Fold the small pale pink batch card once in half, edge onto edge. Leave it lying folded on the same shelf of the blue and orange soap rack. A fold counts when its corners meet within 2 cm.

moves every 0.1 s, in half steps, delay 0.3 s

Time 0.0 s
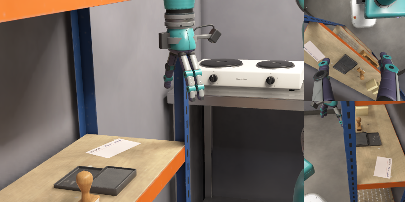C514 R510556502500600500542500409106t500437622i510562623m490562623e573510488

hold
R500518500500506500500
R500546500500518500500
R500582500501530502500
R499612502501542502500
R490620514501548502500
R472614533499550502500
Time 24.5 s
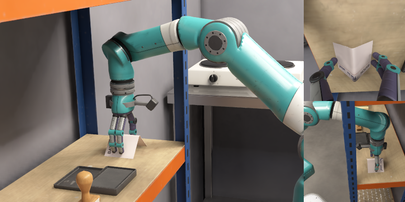C514 R477599546500600499465499406075t500455622i510545623m490543623e533534514

Rt500504500i500495500m500495500
Rt500504500i500495500m500495500
Rt500504500i500495500m500495500
R500498500t500503500i500495500m500495500
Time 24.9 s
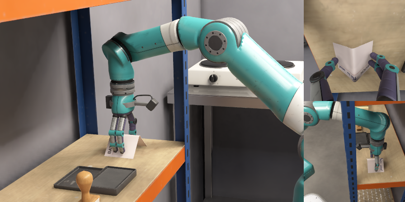C514 R477600546500600499465499406067t500457622i510540623m490537623e533534514

R500496500t500503500i500495500m500495500
R500496500t500504500i500495500m500495500
R500496500i500495500m500495500
R500496500t500504500i500495500m500495500
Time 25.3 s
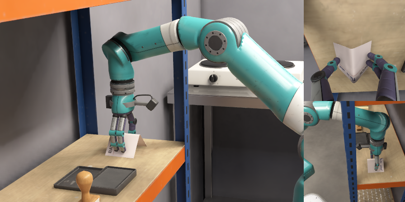C514 R477599546500600499465499406058t500461622i510534623m490531623e533534514

R500494500t500505500i500495500m500495500
R500494500t500505500i500495500m500495500
R500494500t500505500i500495500m500495500
R500496500t500505500i500495500m500495500
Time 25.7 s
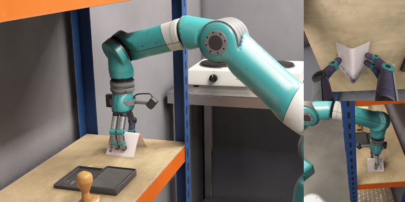C514 R477598546500600499465499406048t500465622i510528623m490527623e533534514

R500496500t500505500i500495500m500495500
R500496500t500505500i500495500m500495500
R500496500t500506500i500494500m500495500
R500496500t500506500i500494500m500495500
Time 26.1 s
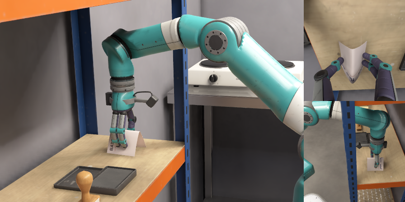C514 R477597546500600499465499406038t500470623i510523623m490522623e533534514

R500496500t500506500i500494500m500494500
R500496500t500506500i500494500m500494500
Rt500507499i500494499m500494499
R500498500t500507499i500493499m500494499
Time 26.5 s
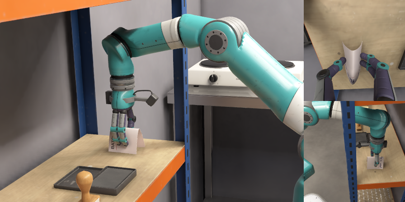C514 R477596546500600499465499406028t500476623i510518624m490517624e534534514

Rt500507499i500494499m500494499
Rt500506500i500494500m500495500
Rt500506500i500495500m500495500
Rt500506500i500494500m500495500
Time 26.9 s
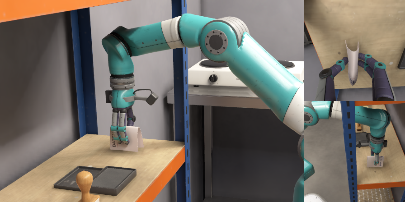C514 R477596546500600499465499406016t500482622i510512623m490511623e534534514

Rt500507499i500494499m500494499
Rt500507499i500493499m500494499
Rt500507499i500493499m500494499
Rm500495500
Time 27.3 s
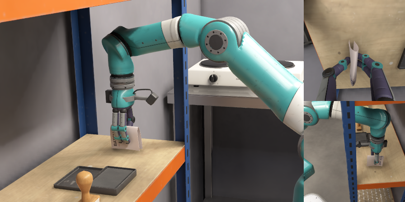C514 R477596546500600499465499406006t500487623i510507624m490507623e534534514

Rt500506500i500494500m500495500
Rt500504498i500497499m500498499
Rt500509496i500493497m500494497
Rt500513494i500490495m500491495
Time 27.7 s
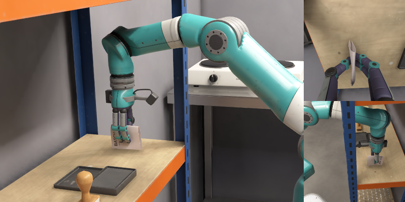C514 R477596546500600499465499406000t500490624i510503624m490503624e534534514

Rt500514494m500490496
R500502500t500512495i500493496m500493497
R500506500t500499499i500506500m500506500
R500508500t500482500i500523501m500523501
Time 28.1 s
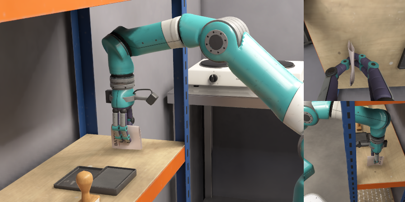C514 R477596546500600499465499406000t500491623i510502624m490503623e534534514

Rt500475499i500528500m500525500
R500502500t500476498i500528498m500526499
Ri500516498m500515498
Rt500495499i500507499m500508499
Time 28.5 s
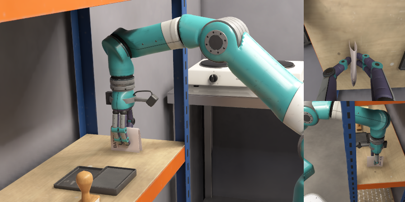C514 R477597546500600499465499406028t500477623i510519625m490519624e533534514

R498496499
R500492500t500501501
R500488500
R500488500
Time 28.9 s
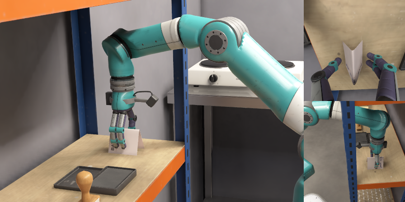C514 R477597546500600499465499406056t500464622i510534623m490533623e533534514

hold
hold
hold
R499498502t500505500i500495500m500495500
